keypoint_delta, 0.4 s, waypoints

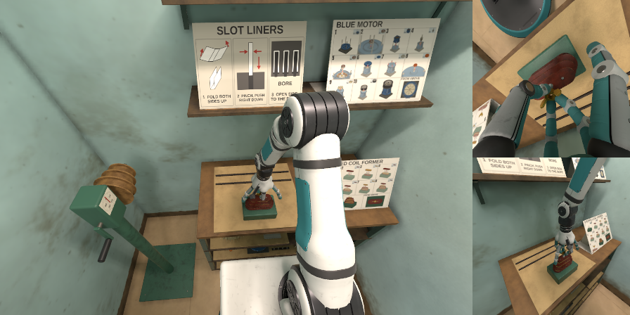R 123 820 500, 3 100 1, -8 -1 100, 15, tips 0 -15 146, 89 -29 145, 8 12 146, -10 13 146, -90 -29 145. Base. Camera 1805, 0 74 67, 100 0 0

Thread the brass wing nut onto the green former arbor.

R500510499499500515501501487t500510494i500500500m496494496r505490494l500500500 B500500500
